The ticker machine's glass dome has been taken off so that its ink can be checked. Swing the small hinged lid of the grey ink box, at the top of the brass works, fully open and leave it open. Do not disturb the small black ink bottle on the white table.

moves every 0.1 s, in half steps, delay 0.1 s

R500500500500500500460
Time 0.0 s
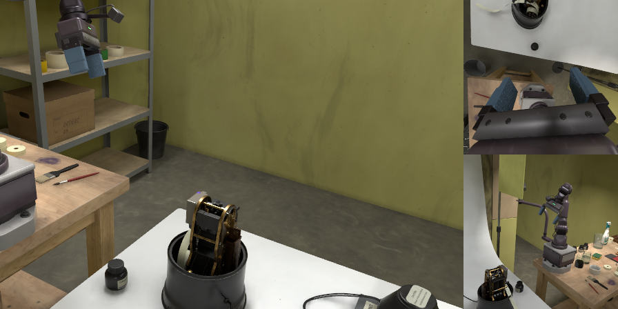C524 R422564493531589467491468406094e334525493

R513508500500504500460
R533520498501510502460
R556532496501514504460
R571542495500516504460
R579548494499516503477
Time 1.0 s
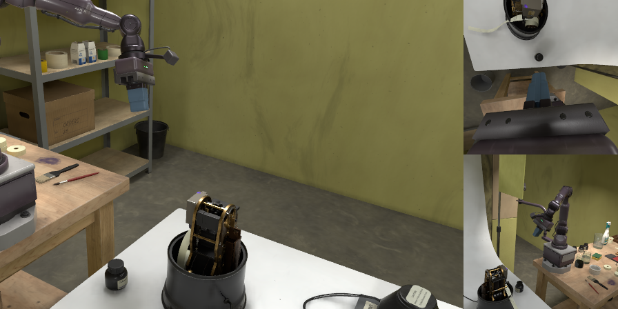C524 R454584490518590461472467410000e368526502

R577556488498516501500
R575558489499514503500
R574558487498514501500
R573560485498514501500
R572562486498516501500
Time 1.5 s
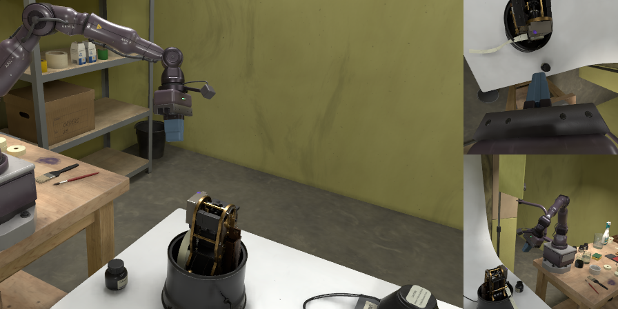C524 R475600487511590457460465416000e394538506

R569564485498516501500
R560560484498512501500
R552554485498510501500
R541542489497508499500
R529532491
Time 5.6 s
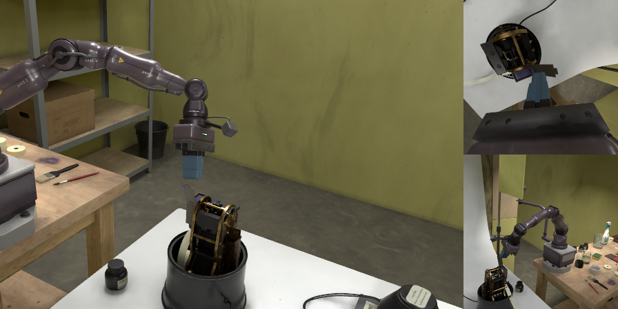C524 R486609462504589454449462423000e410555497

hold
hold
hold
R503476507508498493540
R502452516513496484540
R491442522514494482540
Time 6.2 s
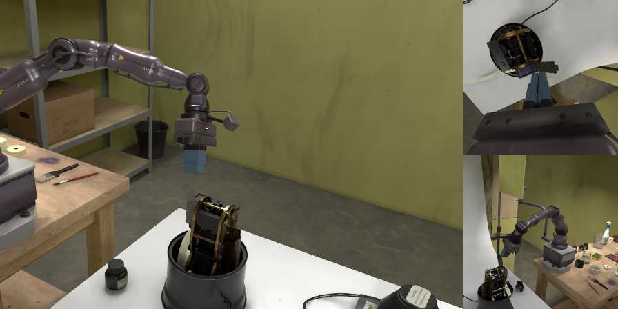C524 R486605464506590456449465422010e410554497

R479442525517494483540
R466444523517496483540
R460450524515496484523
R460462519513496484500
R467474515510498488500
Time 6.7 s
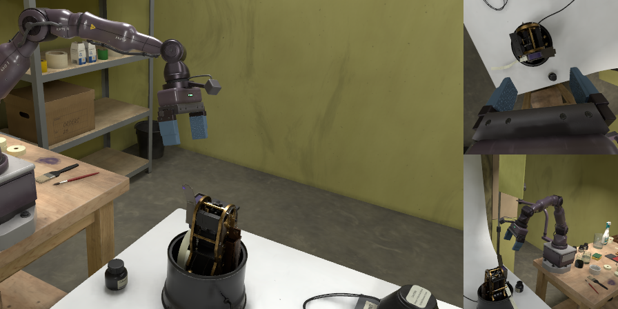C524 R480590471523593471449486415094e394538496

R482486509506498493500
hold
R500500500
hold
hold
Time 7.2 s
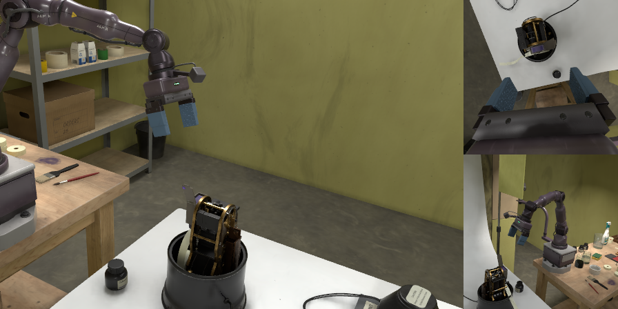C524 R475586473530592476449494414094e387534496

hold
hold
hold
hold
hold
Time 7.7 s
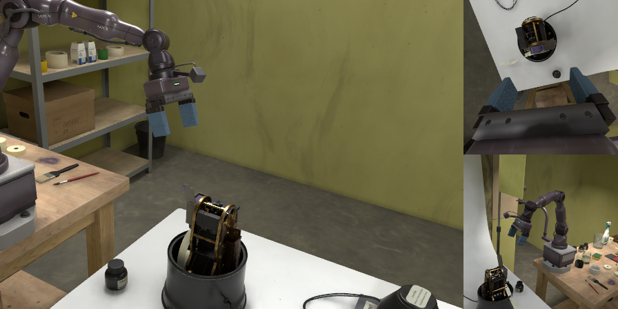C524 R475586473529592476449494414094e387534496

done
